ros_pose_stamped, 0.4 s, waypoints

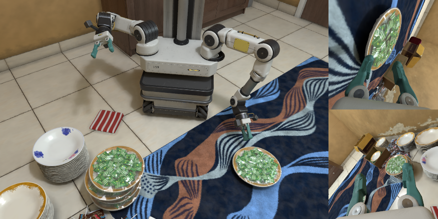R 371 -305 530, 94 19 -29, 8 -93 -37, 72. L 378 391 99, 81 30 -50, 47 17 87, 38. Camera 1278 75 1101, -72 -9 -69, -13 99 1
right_pose: {position: {x: 0.3705, y: -0.3050, z: 0.5300}, orientation: {x: -0.799, y: 0.078, z: -0.570, w: 0.176}}
right_gripper: {position: 0.0720}
left_pose: {position: {x: 0.3775, y: 0.3909, z: 0.0989}, orientation: {x: 0.496, y: 0.710, z: 0.410, w: 0.285}}
left_gripper: {position: 0.0380}

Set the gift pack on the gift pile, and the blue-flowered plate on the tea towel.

right_pose: {position: {x: 0.3707, y: -0.3048, z: 0.5300}, orientation: {x: -0.799, y: 0.078, z: -0.570, w: 0.176}}
left_pose: {position: {x: 0.3846, y: 0.3919, z: 0.0474}, orientation: {x: 0.460, y: 0.659, z: 0.487, w: 0.342}}
